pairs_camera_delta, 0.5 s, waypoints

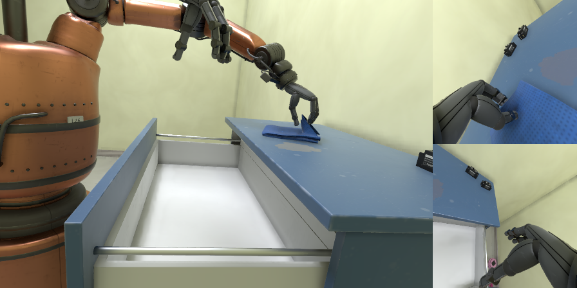R -26 -139 404, -10 97 23, 78 22 -58, 81, tips 13 -10 103, 18 89 104, 3 90 105, -11 90 102. L 246 -61 733, 0 98 17, -91 -7 41, 14, tips 13 -23 104, 14 -50 105, 3 -49 105, -11 -47 102. Camera 330, 10 -97 -23

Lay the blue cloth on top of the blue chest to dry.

R: position x=+0 y=+0 z=+0 | L: position x=-1 y=-8 z=+40 rotation rx=+2.9 ry=-3.2 rz=+4.9 grip=-14 thumb thumb_x=-1 thumb_y=-35 thumb_z=-17 index index_x=+3 index_y=+19 index_z=-9 middle middle_x=+1 middle_y=+13 middle_z=-7 ring ring_x=+1 ring_y=+7 ring_z=-3
